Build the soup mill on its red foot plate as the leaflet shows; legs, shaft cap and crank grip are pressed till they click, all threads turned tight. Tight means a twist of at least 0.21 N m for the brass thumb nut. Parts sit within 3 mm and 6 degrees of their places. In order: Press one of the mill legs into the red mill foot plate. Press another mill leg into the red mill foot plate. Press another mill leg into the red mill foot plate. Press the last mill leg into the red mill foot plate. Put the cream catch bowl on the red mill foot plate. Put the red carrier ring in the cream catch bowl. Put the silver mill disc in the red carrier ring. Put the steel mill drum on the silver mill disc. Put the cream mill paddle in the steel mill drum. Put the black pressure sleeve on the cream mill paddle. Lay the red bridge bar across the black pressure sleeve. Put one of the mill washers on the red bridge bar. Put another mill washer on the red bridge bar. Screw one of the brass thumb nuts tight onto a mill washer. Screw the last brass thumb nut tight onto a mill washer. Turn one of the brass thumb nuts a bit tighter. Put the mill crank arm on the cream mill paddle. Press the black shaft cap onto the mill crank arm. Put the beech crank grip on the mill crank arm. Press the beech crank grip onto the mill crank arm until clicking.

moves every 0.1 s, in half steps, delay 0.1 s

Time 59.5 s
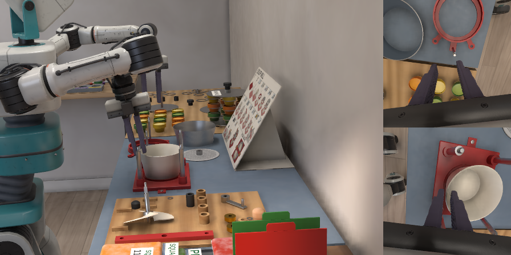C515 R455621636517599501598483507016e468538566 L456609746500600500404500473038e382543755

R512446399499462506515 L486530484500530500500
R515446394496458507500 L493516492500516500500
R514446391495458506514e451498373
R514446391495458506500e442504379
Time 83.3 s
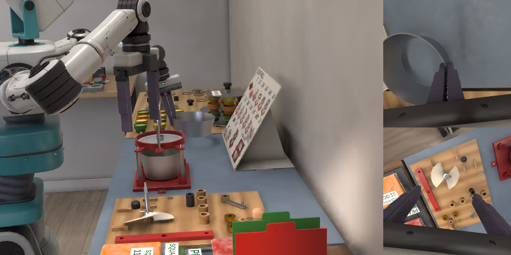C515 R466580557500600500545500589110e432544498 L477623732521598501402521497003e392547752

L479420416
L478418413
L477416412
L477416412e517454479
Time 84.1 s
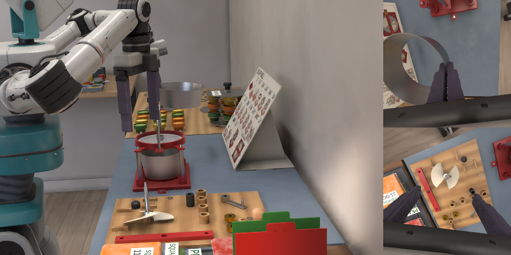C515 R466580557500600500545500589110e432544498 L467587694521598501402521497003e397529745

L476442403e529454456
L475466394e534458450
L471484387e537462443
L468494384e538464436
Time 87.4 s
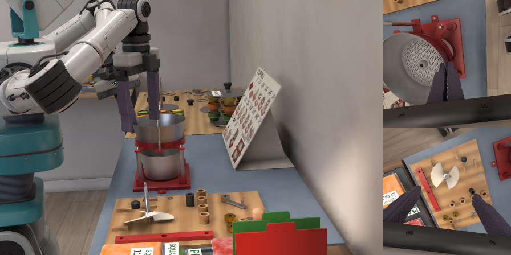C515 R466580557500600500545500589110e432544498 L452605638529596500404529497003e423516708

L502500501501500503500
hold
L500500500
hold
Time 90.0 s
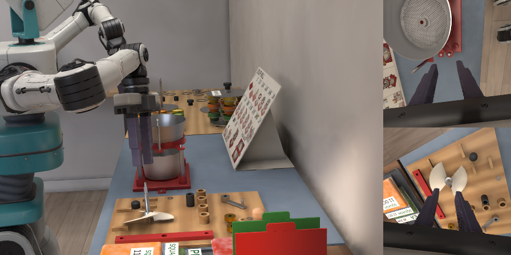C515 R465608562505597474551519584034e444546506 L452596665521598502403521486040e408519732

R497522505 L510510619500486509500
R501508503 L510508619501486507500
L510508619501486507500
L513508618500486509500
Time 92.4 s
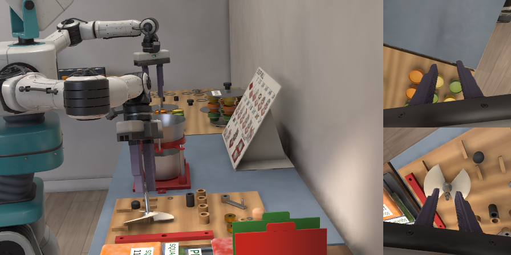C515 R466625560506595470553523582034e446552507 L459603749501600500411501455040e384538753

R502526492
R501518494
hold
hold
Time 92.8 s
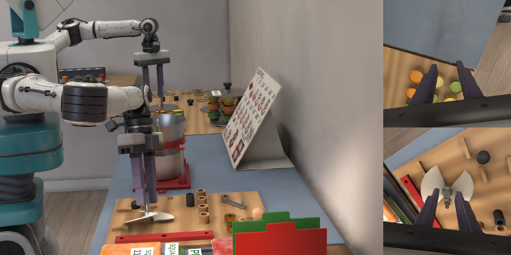C515 R466631558506595470553523582034e445554506 L459603749501600500411501455040e384538753

R500498500498500499466
hold
hold
hold
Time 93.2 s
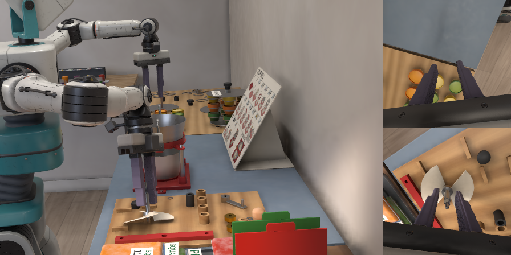C515 R466631558506595469553523582033e445554506 L459603749501600500411500455040e384538753

hold
hold
hold
hold
R499482502
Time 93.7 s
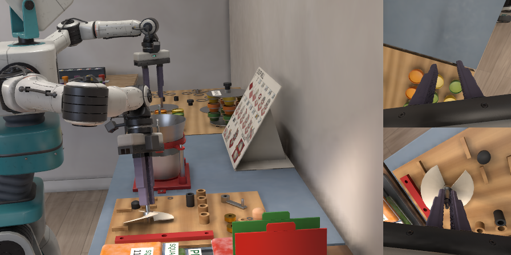C515 R466631558506595469553523582011e445554506 L459603749501600500411500455040e384538753

R500462504
R500442513502506501500
R500430527504516502500e514466516
R502420550504528500500
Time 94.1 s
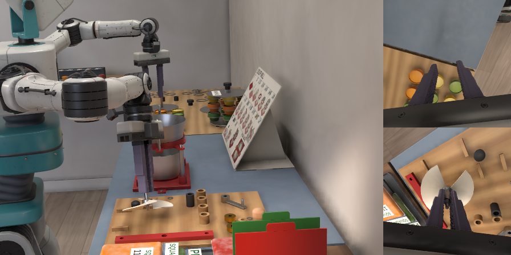C515 R466621560505595470556522580011e445552506 L459602748501600500411501455040e384538753

R503412571507536499500
R502410581509542500500e539448557
R503408584509544500500e531434560
R502408581509542500500e518426558
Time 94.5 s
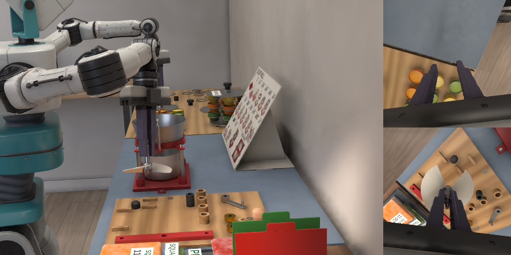C515 R467602576497597476577518562011e453542517 L459603749500600500411500455040e384538753

R502408581510542498500e507422557
R504408582509544496500e505430558
R505414585509544496500e506444561
R507444599510552494500e509458567
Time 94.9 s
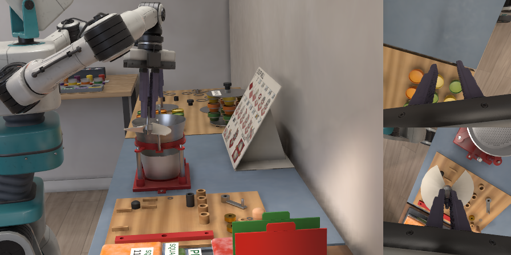C515 R467581594492598484593513534011e456525530 L459602749501600500411501455040e384538753

R509476616511562492500e511466577
R510494623510566489500
R510502623509566487500
R511520617509562487500
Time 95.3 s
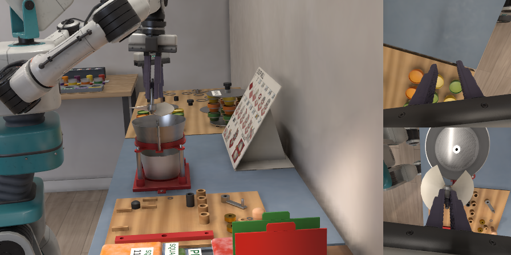C515 R469576623494600495598505482011e458516553 L459603749501600500411501455040e384538753

R512540602508556488500
R507564566504538491500
R505578531503518495500
R502568510
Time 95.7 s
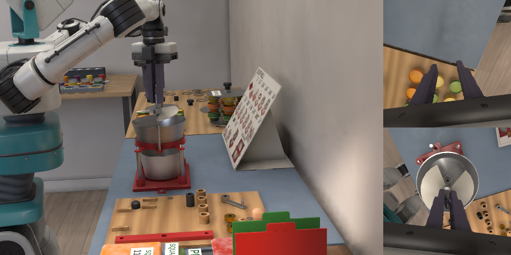C515 R470586638500600499589500455011e459516564 L459603749501600500411501455040e384538753

R502546501
R501524498500500500500
hold
hold
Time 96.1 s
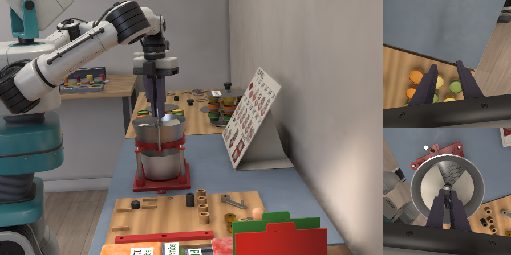C515 R470595639500600500589500454011e461520565 L459603749501600500411500455040e384538753

hold
R501502498
R501506498
R499510497
R499510497500502500500
R500510500
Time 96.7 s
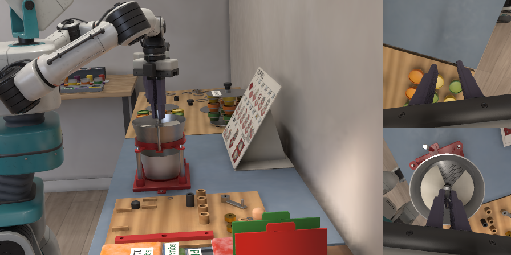C515 R470596639500600500589500454011e462521564 L459603749501600500411500455040e384538753

R500510500
R500512500
R500512500
R500510500
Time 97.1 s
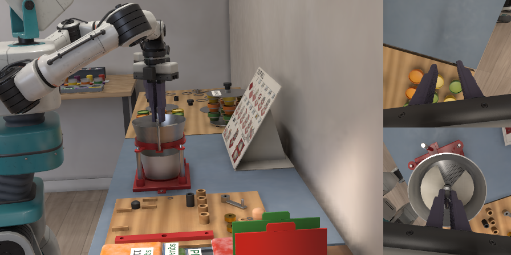C515 R470599638500600500588500453011e462522564 L459603749501600500411500455040e384538753

R500510500
R498510499
R498510499
R500506500
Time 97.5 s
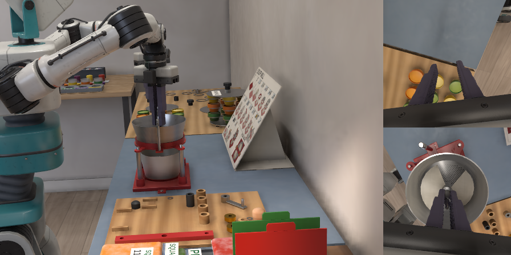C515 R470601638500600500588500453011e463523564 L459603749501600500411500455040e384538753

R500502500
hold
hold
R500502500500500500513
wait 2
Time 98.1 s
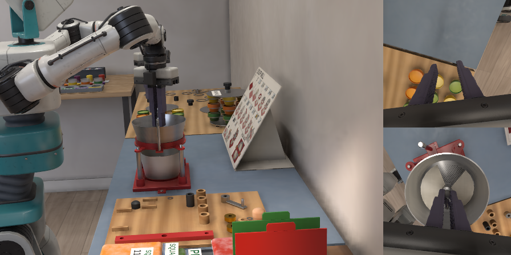C515 R470602638500600500588500453011e463523564 L459603749501600500411501455040e384538753

hold
hold
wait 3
R500482500
R500460500
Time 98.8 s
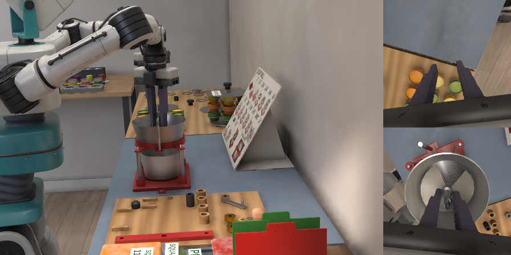C515 R470602638500600500588500453024e463523564 L459603749501600500411500455040e384538753

R500436500
R501424494500502500512
R511438470500514500500
R523462440500528500516
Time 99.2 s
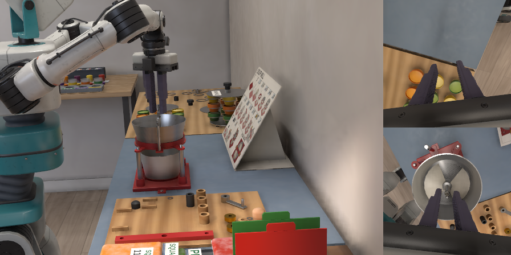C515 R470589638500600500588500453024e461518563 L459603749501600500411500455040e384538753

R533488411499538502500
R536508397499544502500
R536524395498546499500e483510413
R536538402498544499500e482516420
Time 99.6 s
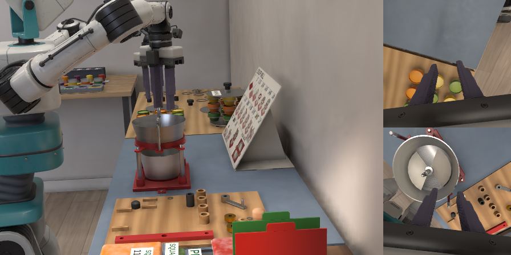C515 R477585620500600501572501431040e458518547 L459603749501600500411500455040e384538753

R531558415500538500500e489528432
R526580426499532502500e494536445
R524590434498530499500
R522592437498530499500
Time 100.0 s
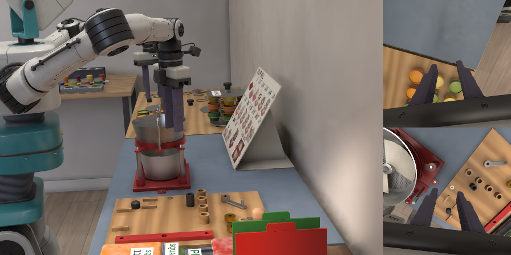C515 R485601599499600500546501411040e455526529 L459603748501600500411500455040e384538753

R522590437500528500500
R522588437500526500500
R520578445498524499500
R518566455498520499500
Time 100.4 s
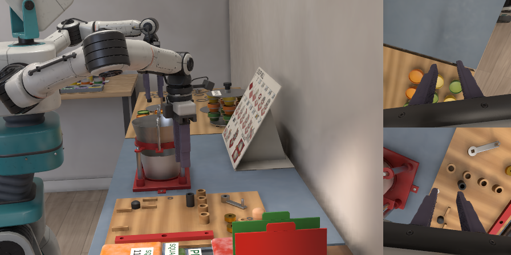C515 R489618587499600500528500404040e454534522 L459602748501600500411501455040e384538753

R512548468501514498500
R507532477501510498500e496526485
R504514488e498518490
R502504496
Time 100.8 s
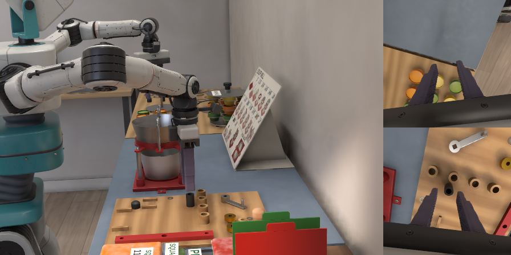C515 R492630579500600500516500401040e454540518 L459602749501600500411501455040e384538753

hold
hold
R502510501
R502520501
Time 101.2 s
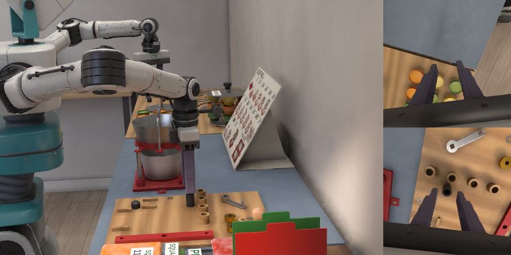C515 R492631579500600500516500401040e453541518 L459603749501600500411500455040e384538753

R500526500
R500524500
R500522500
R500520500
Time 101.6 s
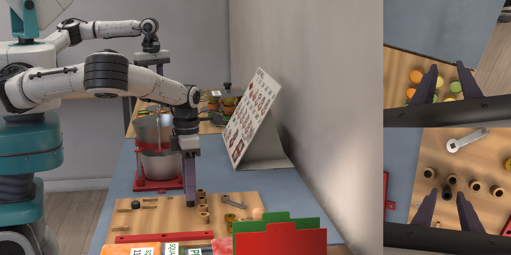C515 R492637579500600500516500401040e455543519 L459603749501600500411500455040e384538753

hold
hold
R502500501
R500500500500502500460
R500500500
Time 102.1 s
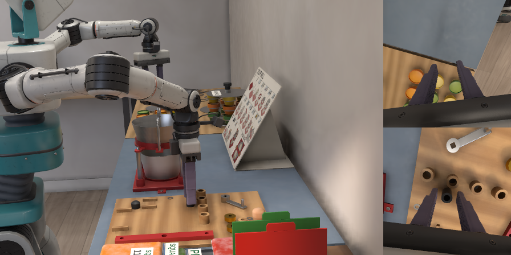C515 R493638579500600500516500401040e455544519 L459603749501600500411501455040e384538753

hold
hold
hold
hold
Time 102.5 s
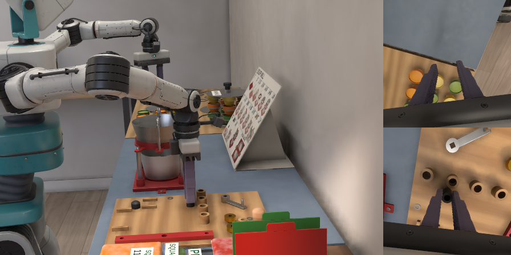C515 R493638579500600500515500401020e455544519 L459603749501600500411500455040e384538753

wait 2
R500482500
R499460502
R496440513500496500500
R489428526499494502500
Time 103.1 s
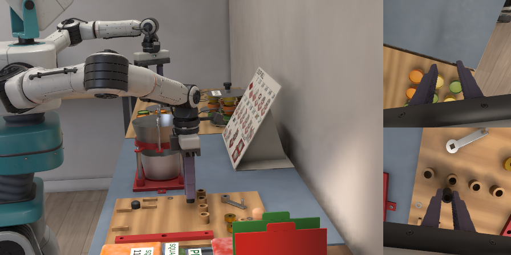C515 R493634579500600500515500401020e454542518 L459603749501600500411500455040e384538753

R482418545499492502500
R476414562500488500500e508454533
R472412569500486500500e510450543
R472410571499486502500e510452547
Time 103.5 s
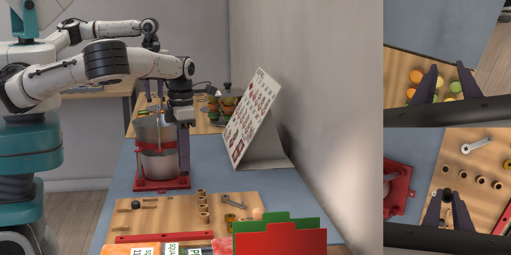C515 R489616588500600500522500402020e455535522 L459603748501600500411500455040e384538753

R472410571499486502500
R473412572500486500500
R471420577502486501500
R468428582502484501500
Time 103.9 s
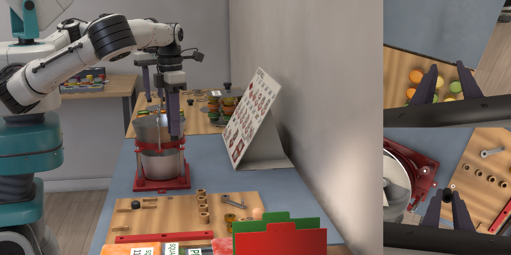C515 R482596604500600499532499405020e457524534 L459603749501600500411500455040e384538753

R464444590500482500500
R461462597500482500500e505468585
R464476591502482501500
R471482577502484501500
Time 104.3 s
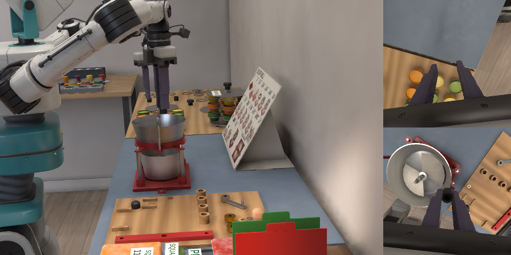C515 R474583624500600499544499410020e458517551 L459603749501600500411501455040e384538753

R479490556502490501500
R486496538502494501500
R493498519
R499500506501498498500
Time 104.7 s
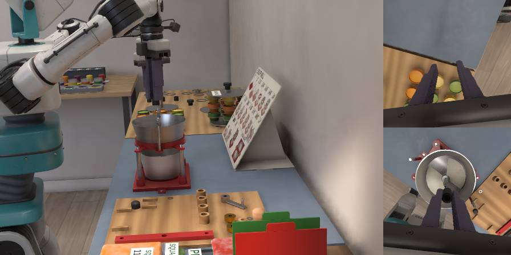C515 R469581637499600500552500415020e458515563 L459603749501600500411501455040e384538753

hold
R500500500500500500500
hold
R503504499
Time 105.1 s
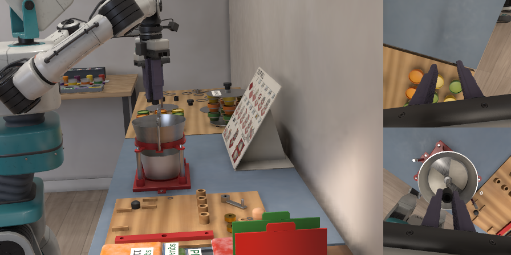C515 R469581638500600500553500415020e458515563 L459603749501600500411500455040e384538753

R506508501
R508510502
R507510504
R504508502
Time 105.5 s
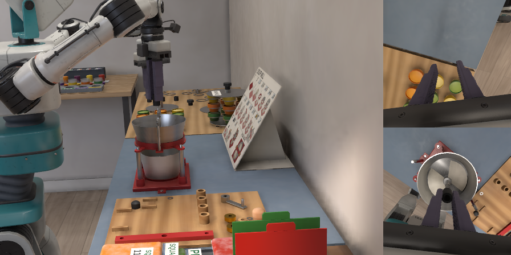C515 R470582638500600500553500415020e459516564 L459603749501600500411500455040e384538753

R502508501
R500510500
R500512500
R500512500
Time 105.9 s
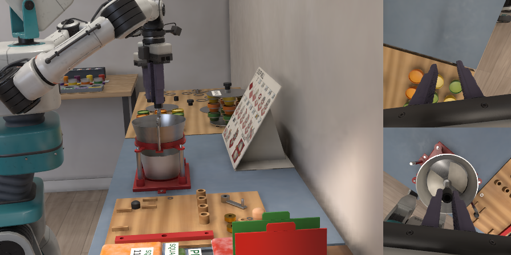C515 R470584638500600500553500415020e459516564 L459603749501600500411500455040e384538753

R500512500
R500512500
R500510500
R500510500
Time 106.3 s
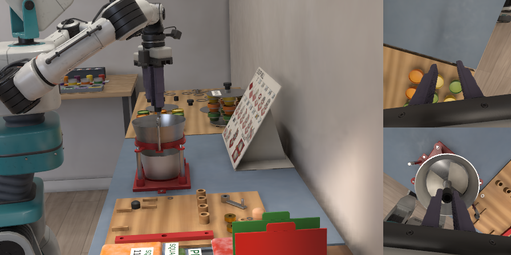C515 R470587638500600500553500415020e460518564 L459603749501600500411500455040e384538753

R500512500
R500512500
R500510500
R500510500
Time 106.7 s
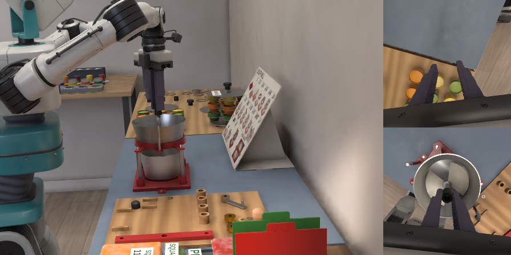C515 R470590638500600500553500415020e461519564 L459603749501600500411500455040e384538753

R500512500
R500508500
hold
R500500500
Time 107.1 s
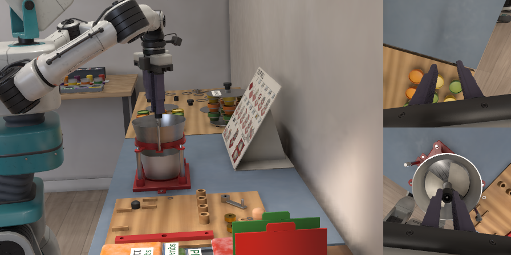C515 R470591638500600500553500415020e461519564 L459603749501600500411500455040e384538753

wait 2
R500514500
R500528500
R500536500
R500538500
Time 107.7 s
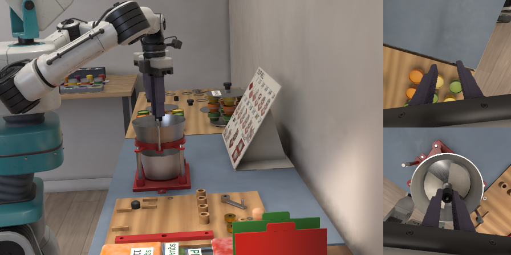C515 R470595638500600500553500415020e462521564 L459603749501600500411501455040e384538753

R500534500
R500526500
R500514500
hold
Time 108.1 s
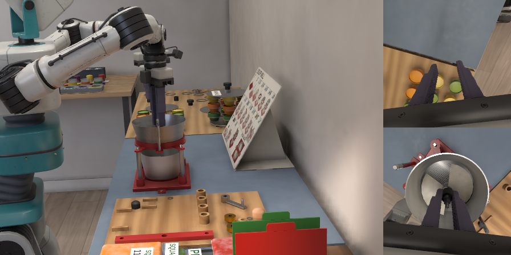C515 R470602638500600500553500415020e463524564 L459603749501600500411500455040e384538753

R500502500
hold
R500502500500500500514
hold
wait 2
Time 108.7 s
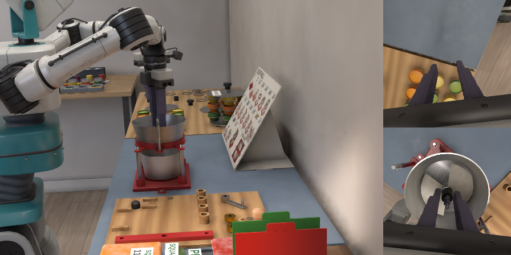C515 R470602638500600500553500415034e463524564 L459603749501600500411500455040e384538753

hold
hold
R500480500e494486499
R501458498500500500507e488476496
R501432494
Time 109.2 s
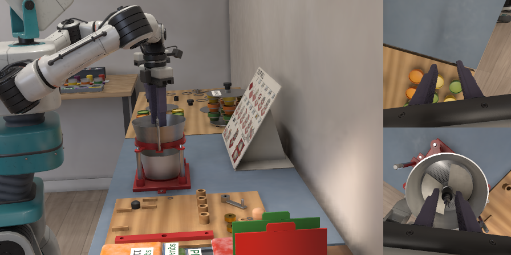C515 R470599638500600500553500415034e463523564 L459602749501600500411500455040e384538753

R501420480500504500510
R504440442500508500500
R507470405500512500500
R508494385499516502500
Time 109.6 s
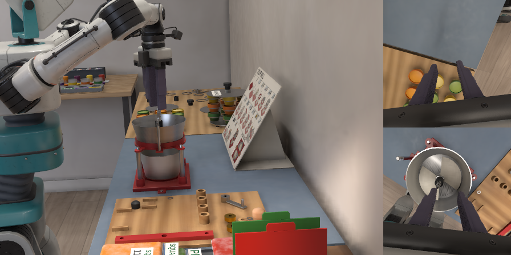C515 R471585626500600500548500412044e459517552 L459603749501600500411500455040e384538753

R508510381499516502500
R507524383498516499500e470522394
R507536387498516499500e467528401
R507550392499516502500e467540410
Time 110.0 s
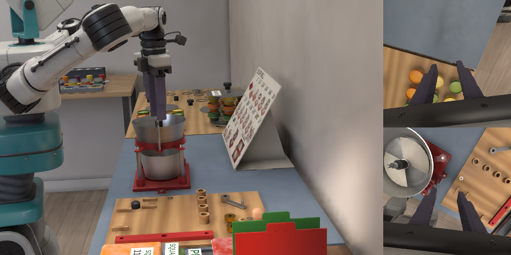C515 R473590600501600501536501407044e452522528 L459602749501600500411500455040e384538753

R507560396499514502500
R505564400497514501500
R505566400497514501500
R507566401498514499500
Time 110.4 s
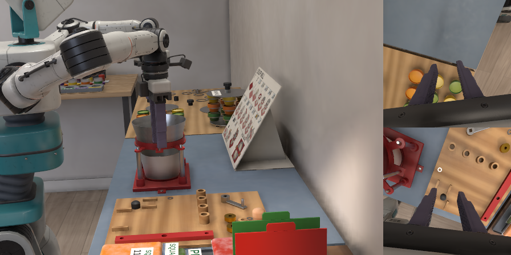C515 R474602581500600501527501404044e446531513 L459603749501600500411500455040e384538753

R507564401498514499500
R505564400498514499500
R505566400498514499500
R507566401498512499500
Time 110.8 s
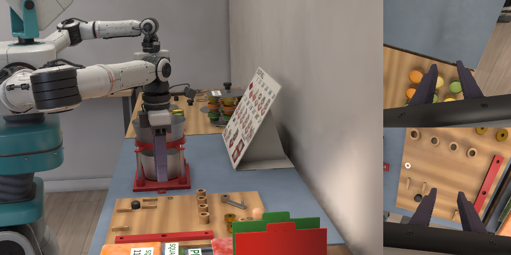C515 R476617558500600501517501401044e433545499 L459603749501600500411500455040e384538753

R508562403498512499500
R507556414500512500500
R503548426499510502500
R503534444498508499500
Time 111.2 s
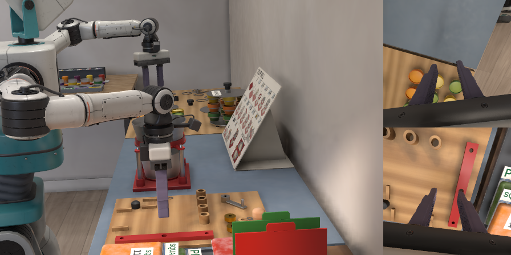C515 R477631536499600501507501400044e418557490 L459602748501600500411501455040e384538753

R504522464498506499500
R502512483
hold
hold
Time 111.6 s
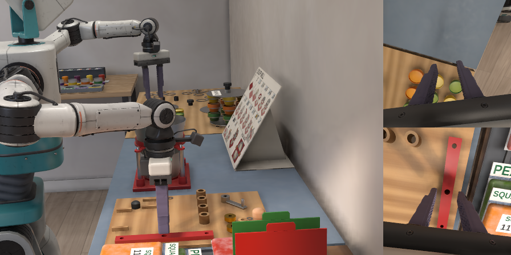C515 R478635531499600500504500400044e416558490 L459603749501600500411500455040e384538753

R500498500
R500500500
R500514500
R498528499
R498532499
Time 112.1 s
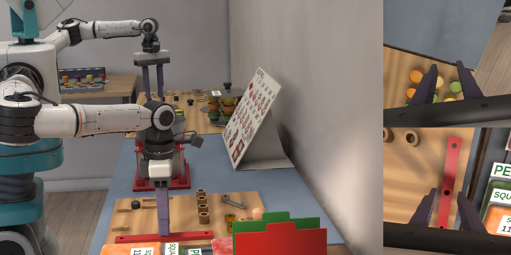C515 R478637531499600500504500400044e416558490 L459603749501600500411500455040e384538753

R498528499
R500516500
hold
R500500500
